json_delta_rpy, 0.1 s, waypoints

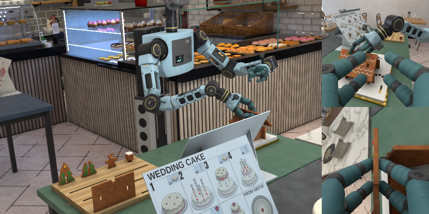R 605 -167 126, 77 33 -54, -20 -69 -70, 1, tips 19 -8 131, 19 10 131, -19 9 131, -19 -8 130. L 513 61 246, 0 -99 -15, -100 -1 1, 23, tips 18 20 131, 19 -20 131, -19 -20 131, -19 20 131. Base. Camera 1407 -1968 736, -57 77 -28, 81 58 -5

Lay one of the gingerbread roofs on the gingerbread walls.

{"right": {"position": {"x": -2.6, "y": -3.9, "z": -4.7}, "grip": 0.00, "thumb": {"thumb_x": 0.0, "thumb_y": 14.1, "thumb_z": -7.0}, "index": {"index_x": 0.0, "index_y": -23.1, "index_z": -12.6}, "middle": {"middle_x": 0.0, "middle_y": -21.8, "middle_z": -11.9}, "ring": {"ring_x": 0.0, "ring_y": 19.0, "ring_z": -10.0}}, "left": {"position": {"x": 0.2, "y": -0.3, "z": -0.1}, "rotation": {"roll": 0.3, "pitch": 0.0, "yaw": -0.1}, "thumb": {"thumb_x": 0.0, "thumb_y": 0.1, "thumb_z": 0.0}, "index": {"index_x": 0.0, "index_y": -0.5, "index_z": -0.1}, "middle": {"middle_x": 0.0, "middle_y": -0.1, "middle_z": 0.0}, "ring": {"ring_x": 0.0, "ring_y": 0.0, "ring_z": -0.1}}, "base": {"forward": -0.2, "left": 0.7, "turn_left": 0.0}}
